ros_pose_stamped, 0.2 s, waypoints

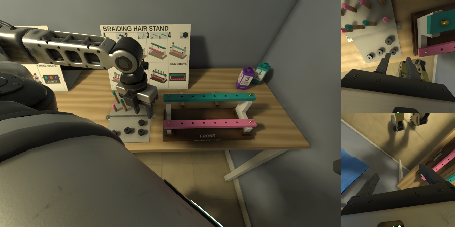R 295 -187 292, 0 0 -100, 0 100 0, 110. L 266 290 127, 0 0 -100, 23 -97 0, 42. Base. Head 37 53. Camera 99 45 488, 49 37 -79, 60 -80 0
right_pose: {position: {x: 0.2951, y: -0.1869, z: 0.2917}, orientation: {x: 0.000, y: -1.000, z: -0.001, w: 0.000}}
right_gripper: {position: 0.1100}
left_pose: {position: {x: 0.2661, y: 0.2905, z: 0.1275}, orientation: {x: 0.993, y: 0.114, z: 0.002, w: 0.002}}
left_gripper: {position: 0.0424}
base: {forward: 0.0000, left: 0.0000, turn_left: 0.000}
head: {pan: 0.645, tilt: 0.918}

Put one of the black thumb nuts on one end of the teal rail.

right_pose: {position: {x: 0.2952, y: -0.1869, z: 0.2917}, orientation: {x: 0.000, y: -1.000, z: 0.000, w: 0.000}}
left_pose: {position: {x: 0.2503, y: 0.2998, z: 0.0865}, orientation: {x: 0.989, y: 0.149, z: 0.002, w: 0.002}}
base: {forward: 0.0000, left: 0.0001, turn_left: 0.000}
